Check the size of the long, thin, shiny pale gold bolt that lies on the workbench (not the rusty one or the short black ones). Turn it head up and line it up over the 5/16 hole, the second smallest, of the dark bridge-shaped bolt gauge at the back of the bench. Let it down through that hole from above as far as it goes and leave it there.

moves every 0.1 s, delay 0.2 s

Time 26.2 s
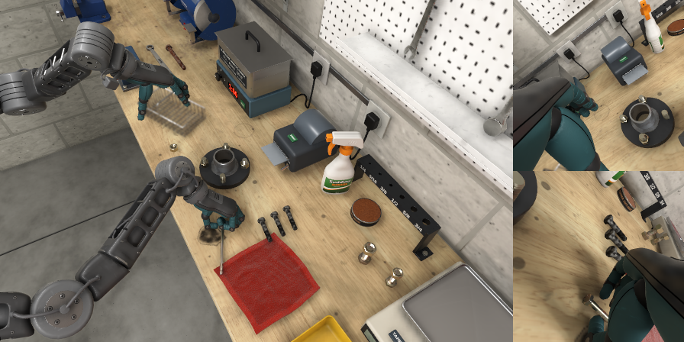C551 R478719370501595470600500502014t517527606i517567607m506543575r490541566e409674303 L442656421500600499412500453096t515512623i521394624m504394625r487393622e348658434

R499499500
hold
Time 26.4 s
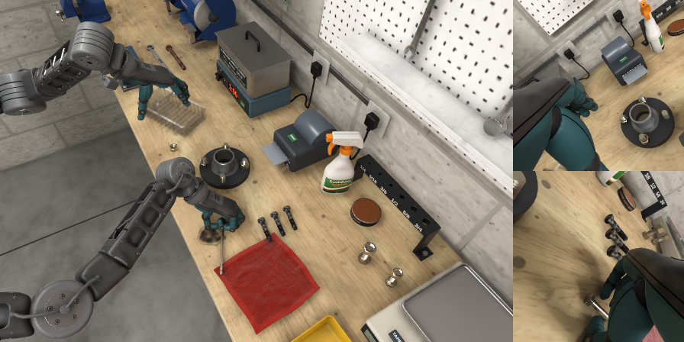C551 R478719370501595470600499502013t517527606i518566607m506543575r490541566e409674303 L442656421500600499412500453096t515512623i521394624m504394625r487393622e348658434

hold
Ri500500501
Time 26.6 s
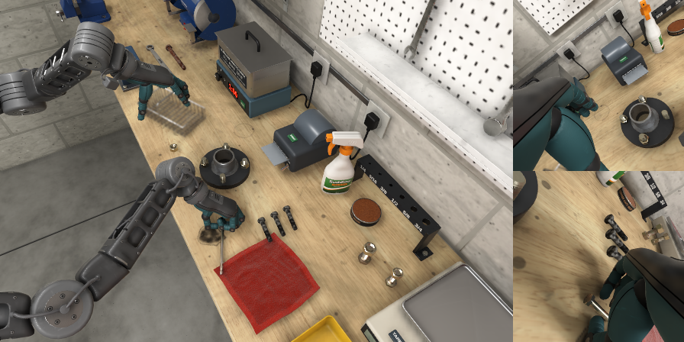C551 R478719370501595470600500502014t517527606i517567607m506543575r490541566e409674303 L442656421500600499412500453096t515512623i521394624m504394625r487393622e348658434

hold
Rt501505500i500496501
Ri501495500
Ri500495500
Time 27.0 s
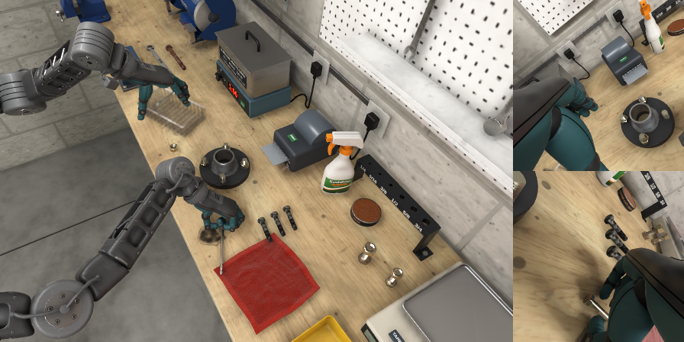C551 R478719370501595470600500502012t517528606i517566608m506543575r490541566e409674303 L442656421500600499412500453096t515512623i521394624m504394625r487393622e348658434

R499501500t500502500i501494500
hold
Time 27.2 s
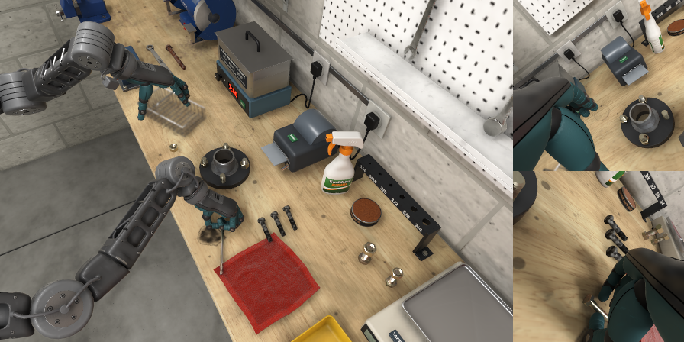C551 R478719370501595470600500502007t518531606i518563608m506543575r490541566e409674303 L442656421500600499412500453096t515512623i521394624m504394625r487393622e348658434

Rt500502500i501495500
Rt500503500i500495500
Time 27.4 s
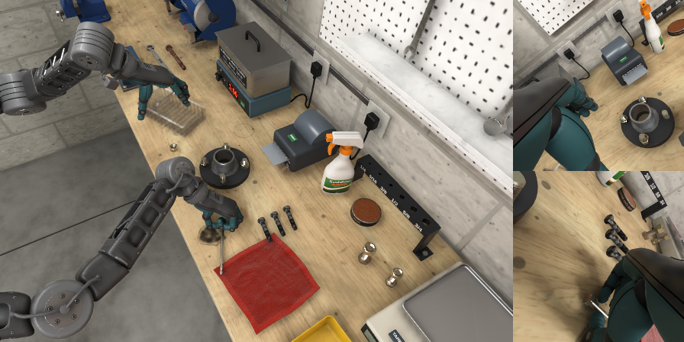C551 R478719370501595470600500502004t518532606i519559608m506543575r490541566e409674303 L442656421500600499412500453096t515512623i521394624m504394625r487393622e348658434

Rt500503500i500495500
Rt500503500i500495500
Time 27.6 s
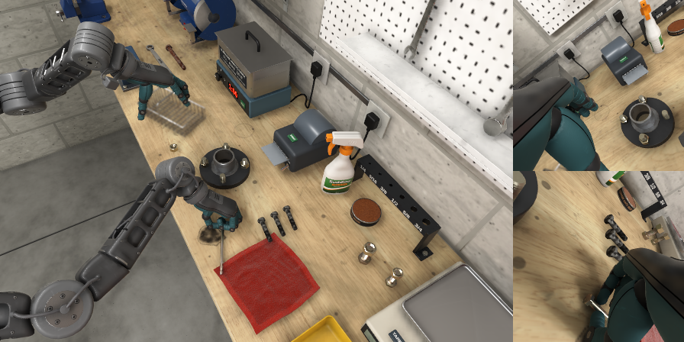C551 R478719370501595470600500502001t518534607i519557608m506543575r490541566e409674303 L442656421500600499412500453096t515512623i521394624m504394625r487393622e348658434

Rt500499500i500499500
Rt500501498i500498498m500500499r500500499
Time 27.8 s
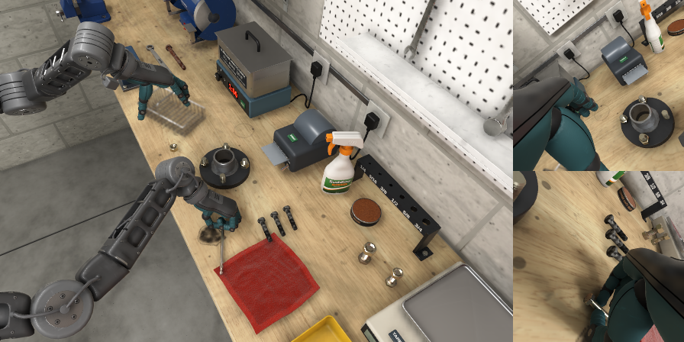C551 R478719370501595470600500502000t517535607i519554608m506543575r490541566e409674303 L442656421500600499412500453096t515512623i521394624m504394625r487393622e348658434

Rt501505497i501495497m500500497r500500497
Rt501507496i501494496
Rt501506497m500500497r500500497
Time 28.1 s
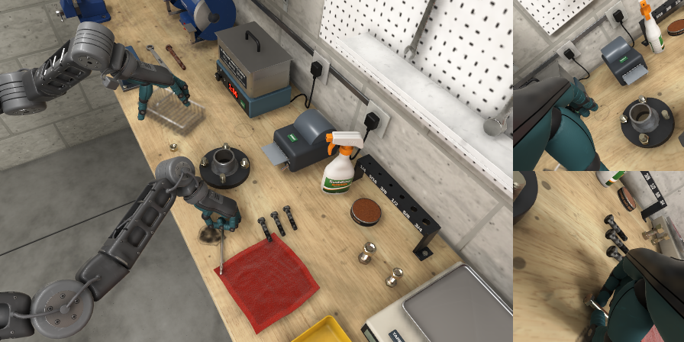C551 R477719370501595470600500502000t517535606i519554607m506543574r490541566e409674303 L442656421500600499412500453096t515512623i521394624m504394625r487393622e348658434

Rt501504498i501495498m500500497r500500497
Rt500502500i500497500m500500497r500500497
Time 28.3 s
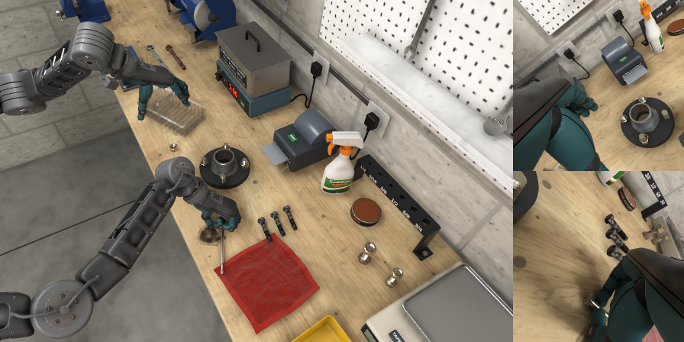C551 R477719370501595470600500502000t518536605i519554607m506543572r490541564e409674303 L442656421500600499412500453096t515512623i521394624m504394625r487393622e348658434

Rm500500497r500500497
Rm500500497r500501497
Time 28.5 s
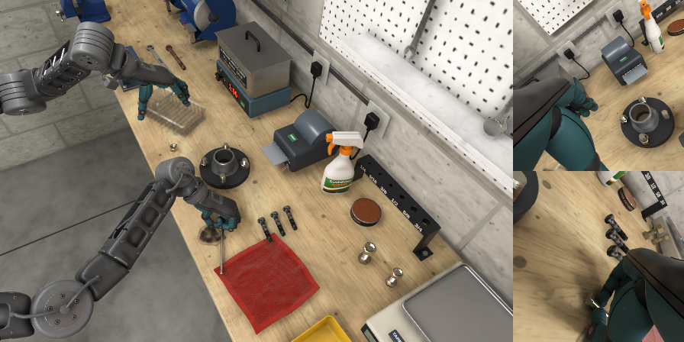C551 R477719370501595470600500502000t518535606i519553608m506544569r490541561e409674303 L442656421500600499412500453096t515512623i521394624m504394625r487393622e348658434

Rt501505497i501496497m500500497
Rt501509496i502493495r500501498
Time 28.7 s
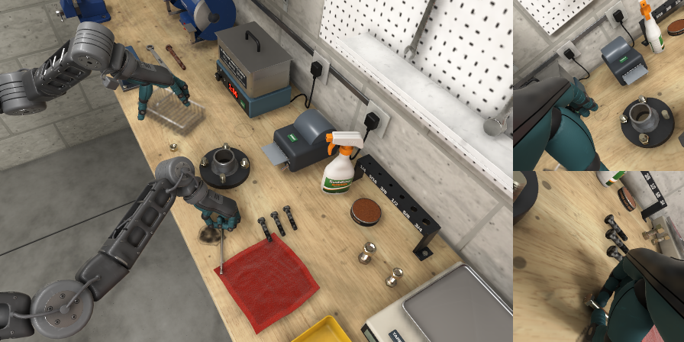C551 R477719370501595470600500502000t517535606i519553608m506544568r490541560e409674303 L442656421500600499412500453096t515512623i521394624m504394625r487393622e348658434

Rt501508497i501493496m500501498r500501498
Rt501506498i501495497m500501498
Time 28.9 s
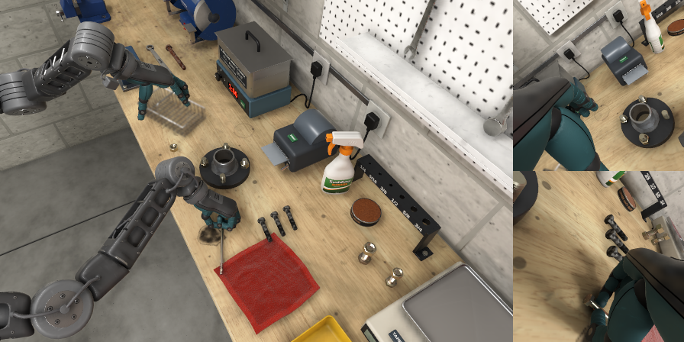C551 R477719370501595470600500502000t518535606i519553608m506544566r490542558e409674303 L442656421500600499412500453096t515512623i521394624m504394625r487393622e348658434

Rt501505498m500501498r500501499
Ri501494497
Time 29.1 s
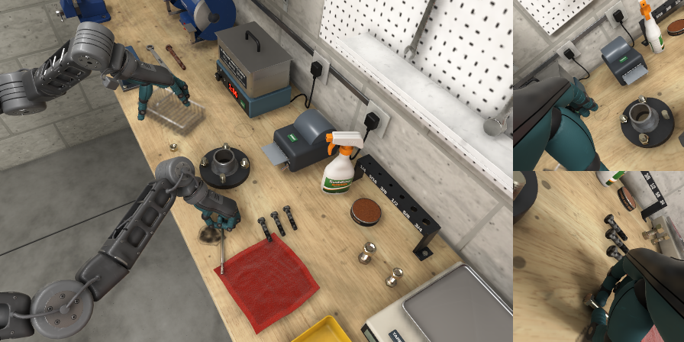C551 R477719370501595470600500502000t517536606i519553608m506544565r490542557e409674303 L442656421500600499412500453096t515512623i521394624m504394625r487393622e348658434

Rt501507497i501493496
Rt501508496m500500499r500497501
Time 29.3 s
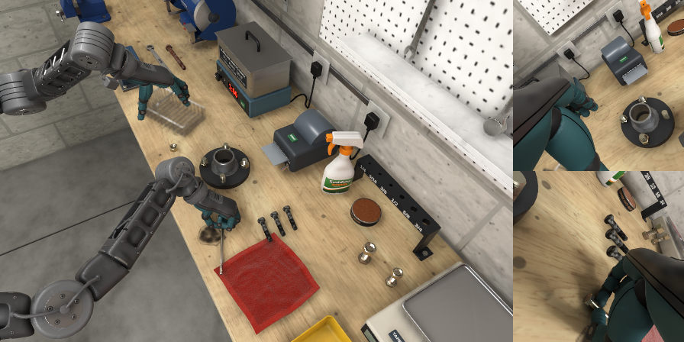C551 R478719370501595470600500502000t518536606i520553607m506545564r490543556e409674303 L442656421500600499412500453096t515512623i521394624m504394625r487393622e348658434

hold
Ri499493496
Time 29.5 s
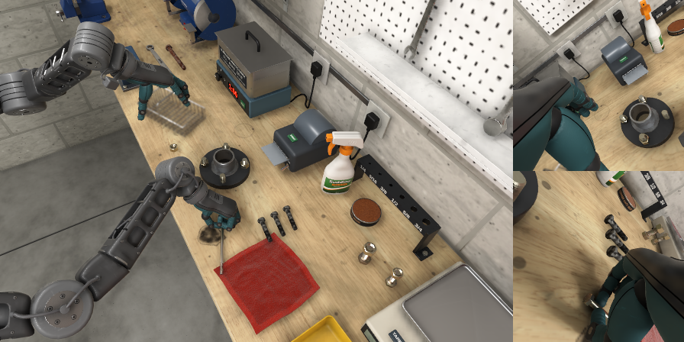C551 R478719370501595470600500502000t518536606i521553607m506545563r490543556e409674303 L442656421500600499412500453096t515512623i521394624m504394625r487393622e348658434

Rr500498501
Rr500498501
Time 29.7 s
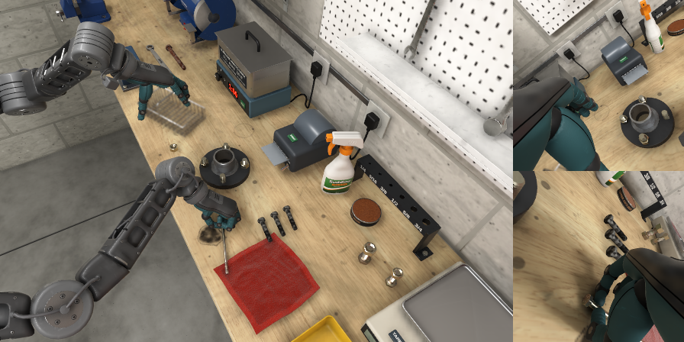C551 R478719370501595470600500502000t518536606i522553607m506545563r490540557e409674303 L442656421500600499412500453096t515512623i521394624m504394625r487393622e348658434

Rr500498501
hold
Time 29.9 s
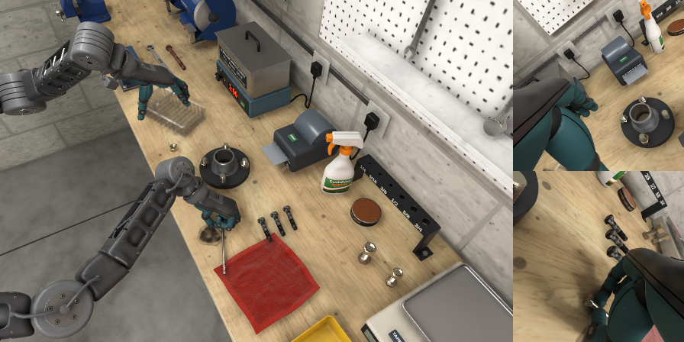C551 R477719370501595470600500502000t518536606i519553608m506545563r490539558e409674303 L442656421500600499412500453096t515512623i521394624m504394625r487393622e348658434

hold
hold
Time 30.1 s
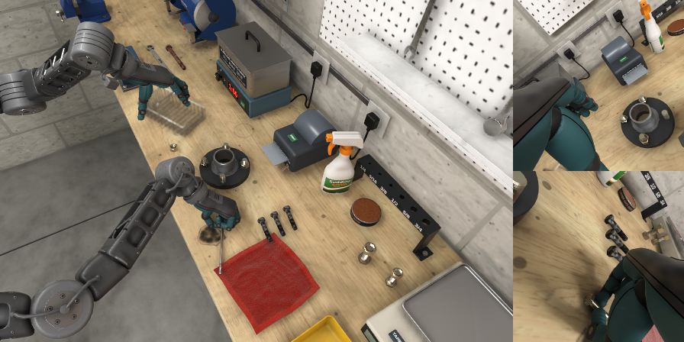C551 R477719370501595470600500502000t518536606i519553608m506545563r490538559e409674303 L442656421500600499412500453096t515512623i521394624m504394625r487393622e348658434

hold
R500494499506500500500
R501486498512500500500 Le499496504
R502479496517501500500 L500499500
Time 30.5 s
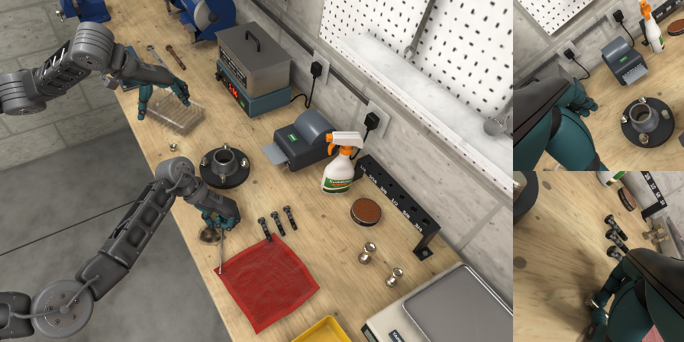C551 R477719370501596472600500502000t518536606i519553608m506545563r490538559e409674302 L442656421500600499412500453096t515512623i521394624m504394625r487393622e348658434

R502477496519501500500 L500498500e498492507
R501477495519501500500 L500498501e498493506
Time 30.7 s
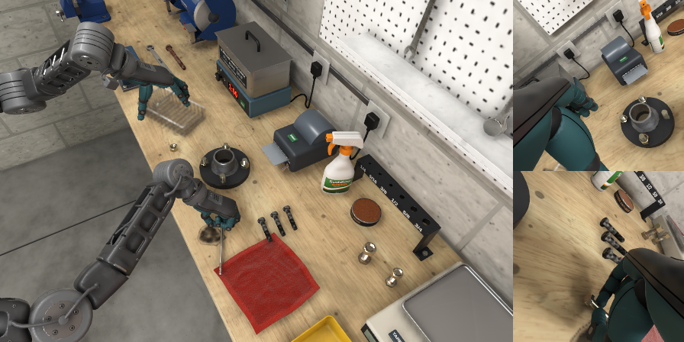C551 R478715370501599483600499501000t518536606i519553608m506545563r490538559e410675297 L442656421500600499412500453096t515512623i521394624m504394625r487393622e348657435

R500477493519501499500 L500498500e498491507
R500478491520501499500 L500497500e499492505
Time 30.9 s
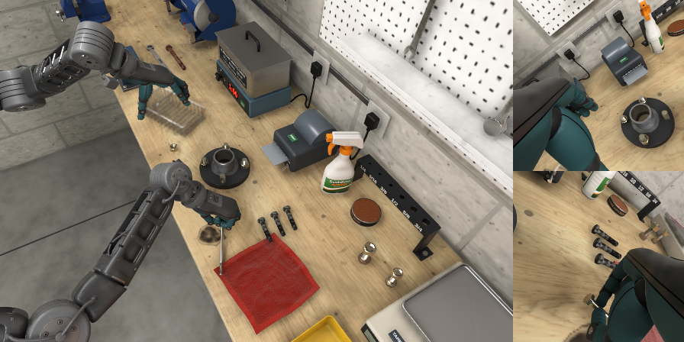C551 R478710370501600496600499501000t518536606i519553608m506545563r490538559e410677291 L442656421500600499412500453096t515512623i521394624m504394625r487393622e347655437

R501478489520501500500 L500497500e499492505
R501479488520501500500 L500496500e499491505
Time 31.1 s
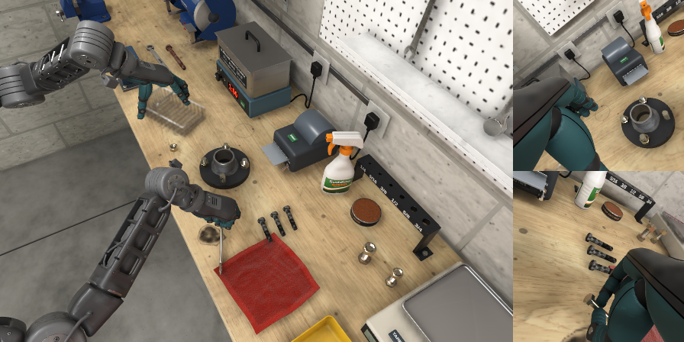C551 R478706368502599510600498500000t518536606i519553608m506545563r490538559e409679285 L442655421500600499412500453096t515512623i521394624m504394625r487393622e347653438

R501480487520501500500 L500496500e499491505
R501482485520500500500 L500495500e499491504
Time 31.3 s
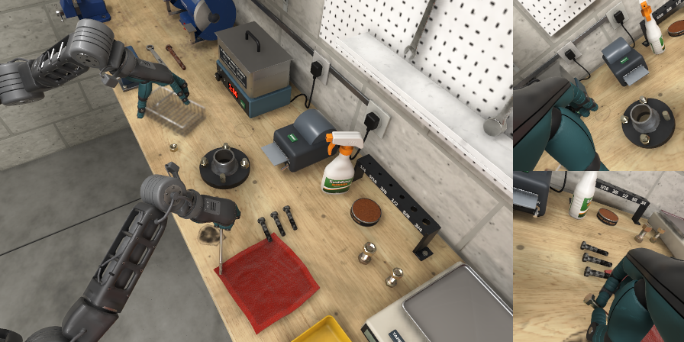C551 R478701367502597523600498499000t518536606i519553608m506545563r490538559e408680279 L442655421500600499412500453096t515512623i521394624m504394625r487393622e347652439

R501482484519500500500 L500496500e500492503
R501481483519501500500 L500495500e501492502
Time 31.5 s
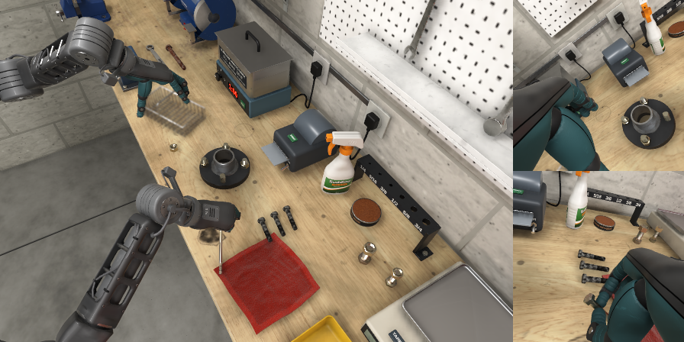C551 R478697364502593537600498498000t518536606i519553608m506545563r490538559e406682273 L442654421500600499412500453096t515512623i521394624m504394625r487393622e347650440

R502479483520501500500 L500496501
R504474483520501499500 L500495501
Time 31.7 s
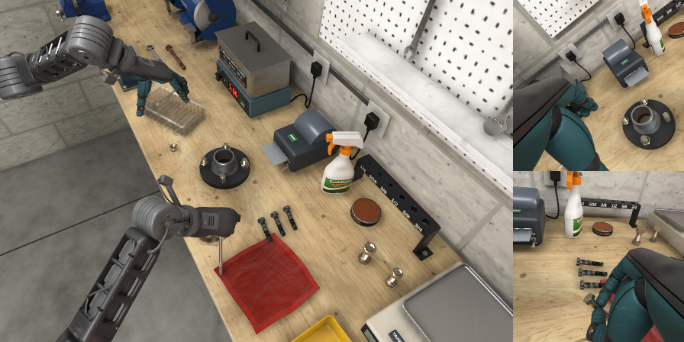C551 R478693361503587548600498498000t518536606i519553608m506545563r490538559e404683267 L442653421500600499412500453096t515512623i521394624m504394625r487393622e347649440

R507471483520501499500 L500495500e500493502
R511467484520501499500 L500495500e499490504
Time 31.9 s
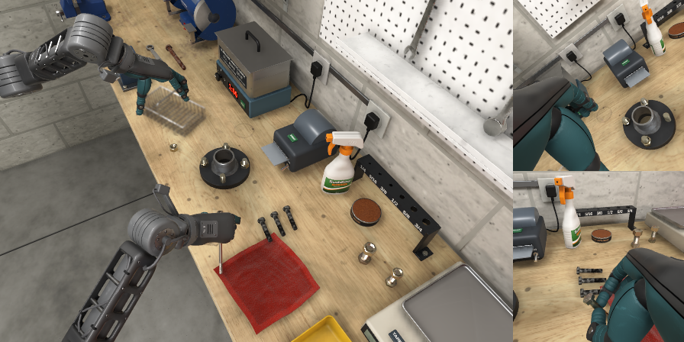C551 R479688358503580560600498497000t518536606i519553608m506545563r490538559e402684261 L442652421500600499412500453096t515512623i521394624m504394625r487393622e347648440

R514466484519501500500 L500496500e499490504
R518465485519501500500 L500496500
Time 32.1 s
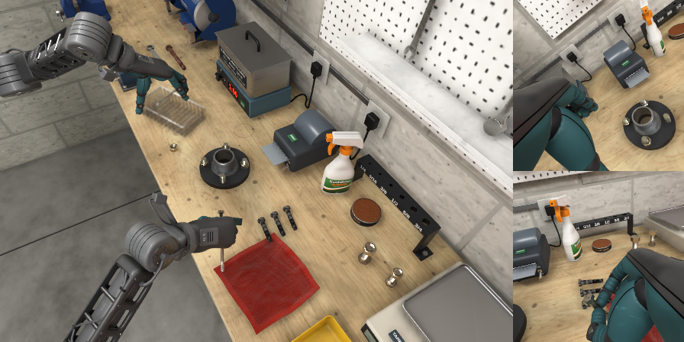C551 R481681355504571570600498496000t518536606i519553608m506545563r490538559e400685258 L442651421500600499412500453096t515512623i521394624m504394625r487393622e346646441

R523465486520501500500 L500496500
R529466488520501500500 L500497501
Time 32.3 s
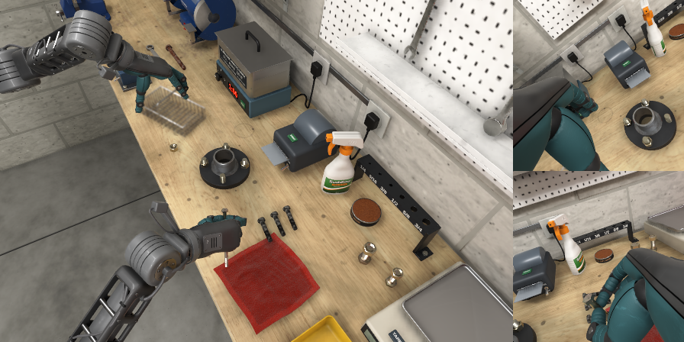C551 R484674353505561579600499495000t518536606i519553608m506545563r490538559e399684256 L442650421500600499412500453096t515512623i521394624m504394625r487393622e346645441

R533466490519501499500 L500497500
R535469492517501499500
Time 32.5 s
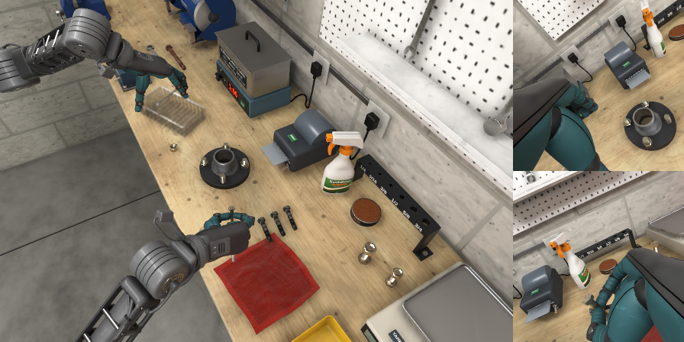C551 R489667350505550587600499495000t518536606i519553608m506545563r490538559e400684257 L442649421500600499412500453096t515512623i521394624m504394625r487393622e346644442

R534474495515501500500 L501498500
R528481497512501500500 L500499500
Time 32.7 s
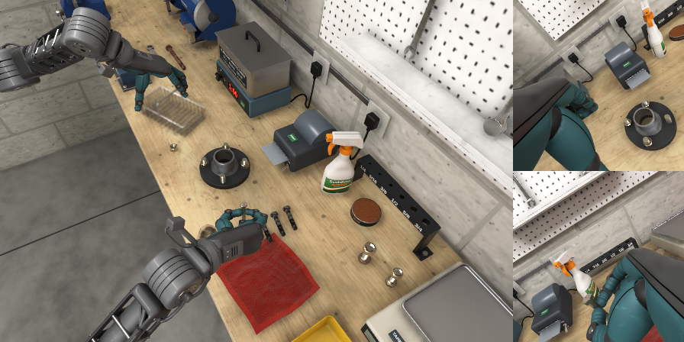C551 R496660349506539592600499494000t518536606i519553608m506545563r490538559e402683260 L442649421500600499412500453096t515512623i521394624m504394625r487393622e346644441

R522486499509500500500
R512493499 L500499500
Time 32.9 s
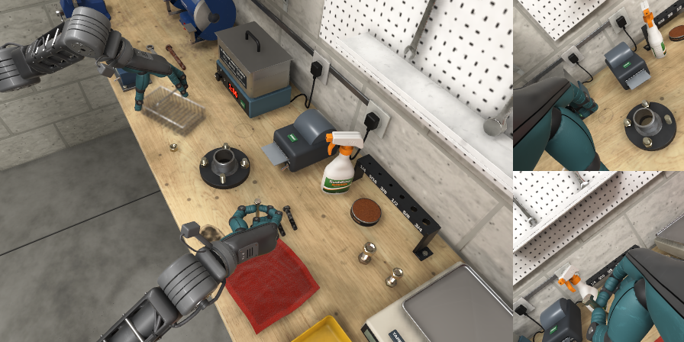C551 R502655348506530595600500494000t518536606i519553608m506545563r490538559e404682263 L442649421500600499412500453096t515512623i521394624m504394625r487393622e346644441

R505497499
R500501500500501500500
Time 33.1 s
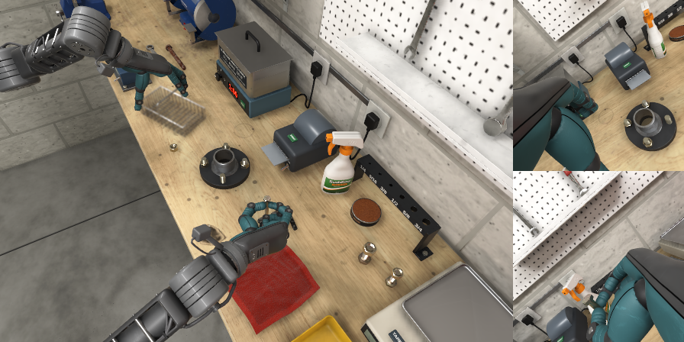C551 R505653348505526596600500494000t518536606i519553608m506545563r490538559e405681265 L442649421500600499412500453096t515512623i521394624m504394625r487393622e346644441

hold
hold
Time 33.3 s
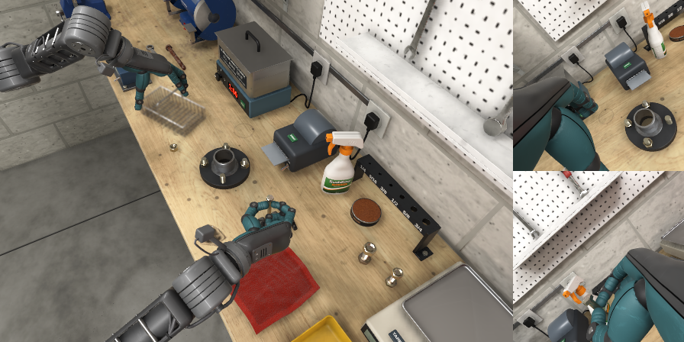C551 R506653348506526596600500494000t518536606i519553608m506545563r490538559e405681265 L442648421500600499412500453096t515512623i521394624m504394625r487393622e347644441

hold
B503500500
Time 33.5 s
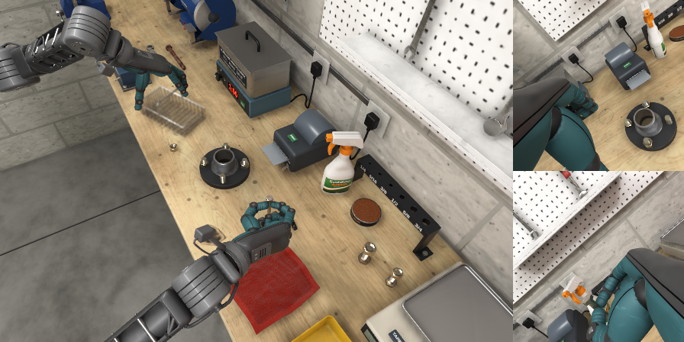C551 R506653348506526596600500493000t518536606i519553608m506545563r490538559e405681265 L442648421500600499412500453096t515512623i521394624m504394625r487393622e347644441

B510500500
B522500500
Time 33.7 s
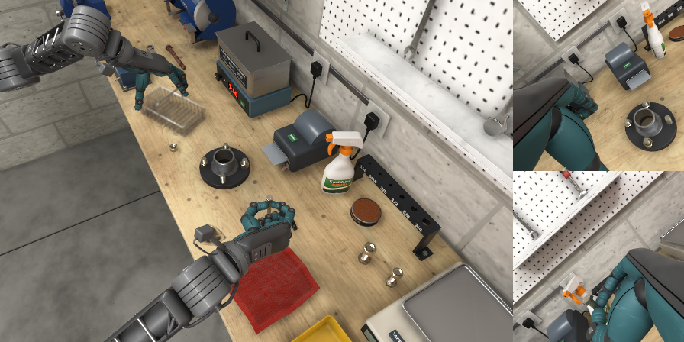C551 R506653348506526596600500493000t518536606i519553608m506545563r490538559e405681265 L442649421500600499412500453096t515512623i521394624m504394625r487393622e347644441

R502498501 B535500500
B547500500
